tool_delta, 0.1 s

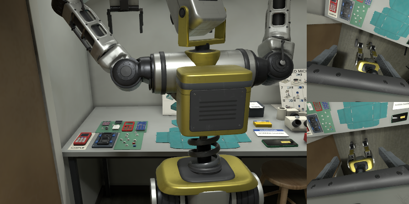R 169 34 1024, 0 100 0, 100 0 6, 110. L -111 28 1034, 0 100 0, 100 0 6, 110. Base. Camera 589, -1 31 95, 100 3 0

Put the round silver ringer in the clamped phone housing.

R500500500500500500500 L500501500 B558498455
